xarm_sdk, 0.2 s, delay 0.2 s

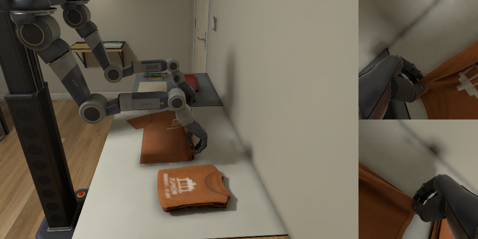R 580 -191 57, -20 0 -98, 98 0 -20, 0, tips 16 44 122, 21 59 125, 5 59 124, -13 55 122, -28 56 109. L 582 227 56, -21 0 -98, -98 1 21, 1, tips 17 -43 122, 23 -59 125, 5 -59 124, -13 -54 122, -27 -56 109. Base. Camera 462 -1072 661, 6 88 -47, 100 -7 0
right.set_servo_cartesian([579.7, -191.4, 56.6, -168.3, 0.0, 90.0])
right.set_gripper_position(4)
right.move_thumb(16.4, 43.6, 122.0)
right.move_index(21.0, 59.3, 125.0)
right.move_middle(4.7, 58.8, 124.1)
right.move_ring(-12.6, 54.9, 121.7)
right.move_little(-28.0, 56.3, 109.3)
left.set_servo_cartesian([581.8, 226.6, 55.7, 167.9, -0.1, -90.8])
left.set_gripper_position(11)
left.move_thumb(17.4, -42.7, 122.4)
left.move_index(22.6, -59.3, 125.5)
left.move_middle(4.6, -58.6, 124.3)
left.move_ring(-12.6, -54.3, 121.8)
left.move_little(-27.2, -56.0, 109.3)
base.move(0.0, 0.0, 0.0)

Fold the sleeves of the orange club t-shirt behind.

right.set_servo_cartesian([601.9, -191.4, 43.4, -166.9, 0.1, 89.8])
right.set_gripper_position(0)
right.move_thumb(18.5, 66.0, 110.7)
right.move_index(20.1, 43.4, 118.7)
right.move_middle(4.7, 51.9, 122.1)
right.move_ring(-12.6, 54.4, 121.7)
right.move_little(-27.9, 56.8, 109.3)
left.set_servo_cartesian([603.1, 226.8, 42.5, 166.8, 0.0, -90.6])
left.set_gripper_position(0)
left.move_thumb(19.1, -66.0, 110.9)
left.move_index(20.3, -41.5, 118.3)
left.move_middle(4.8, -52.1, 121.3)
left.move_ring(-12.4, -54.4, 121.2)
left.move_little(-27.1, -56.0, 109.3)
